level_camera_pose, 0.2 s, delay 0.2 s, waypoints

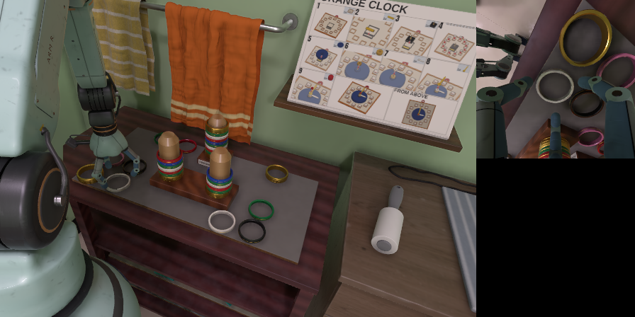R -309 599 656, 0 100 0, 32 0 95, 81, tips 0 -49 146, 42 24 146, -42 24 147. Base. Camera 1411, 5 62 79, 100 -8 0
R423650414500600500532500595081t500500500i500500500m500500500 B500500500

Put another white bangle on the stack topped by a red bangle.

R423657414500600500532500595070t500505500i495496500m505496500 B501500500
